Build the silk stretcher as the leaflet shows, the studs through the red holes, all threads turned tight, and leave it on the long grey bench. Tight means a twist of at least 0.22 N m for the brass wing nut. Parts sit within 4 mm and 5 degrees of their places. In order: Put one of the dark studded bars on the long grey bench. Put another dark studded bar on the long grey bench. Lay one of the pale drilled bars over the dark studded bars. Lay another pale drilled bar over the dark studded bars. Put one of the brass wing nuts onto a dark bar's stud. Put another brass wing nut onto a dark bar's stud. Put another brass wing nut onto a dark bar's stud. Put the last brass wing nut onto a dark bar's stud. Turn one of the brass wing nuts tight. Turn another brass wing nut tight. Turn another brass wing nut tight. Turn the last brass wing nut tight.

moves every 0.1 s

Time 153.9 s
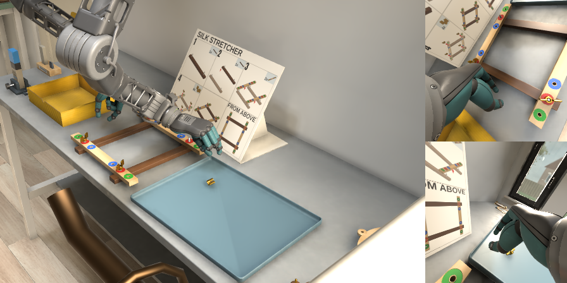C531 R499685551547588493574456449010t515528625i515562626m507543574r490540565e434595504 L416685605459591492411458483010t515471624i516436625m506457574r490460566e344586643

R501500499t500505500i501493500r500500501
Rt500506500i501493500
Rt500506500i501493500
R500500500t500505500i501494499
Rt500506500
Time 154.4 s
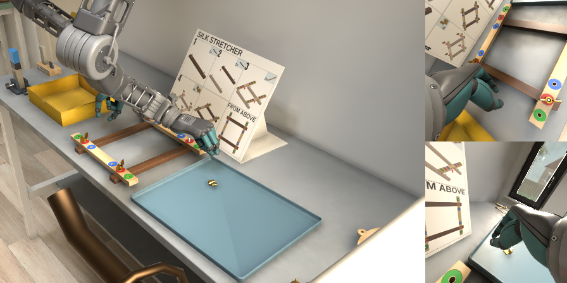C531 R500685551547588493574456449000t515536625i517550625m506543575r490540566e434595504 L416685605459591492411458483010t515471624i516436625m506457574r490460566e344586643

Rt500495500i499509500
Rt500483500i498524501
Rt500480500i498524501
Rt500486499i499518499
hold
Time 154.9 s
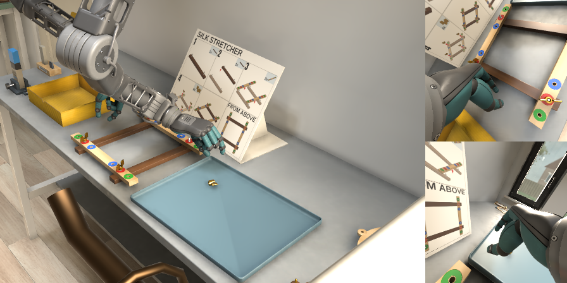C531 R500685551547588493574456449027t515518625i515576626m506543575r490540566e434595504 L416685605459591492411458483010t515471624i516436625m506457574r490460566e344586643

Ri500503499
Rt500499500
hold
R500498500t500506500i500496500
R500491500t500505500
R501487498499498501500t500505500i500496500
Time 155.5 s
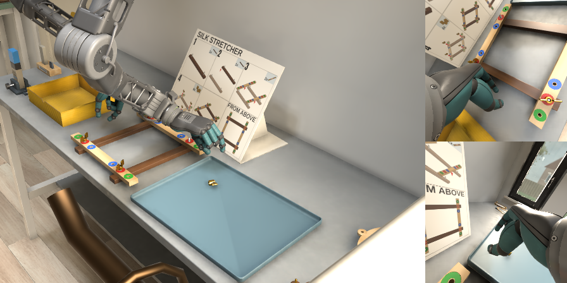C531 R500683551547588493574456449023t515521624i515574625m506543575r490540566e433594504 L416685605459591492411458483010t515471624i516436625m506457574r490460566e344586643

R501489495498495505500t500501500i500499500
R501494491496491509500t500504499i500496499m500500498r500500498
R501499487493486513500t500499500i500500501m500501500r500500499
R501502484490482516500t500503500i500496500m500500499r500500499
R502502483487480517500t500499500i500501500m500500501r500500501
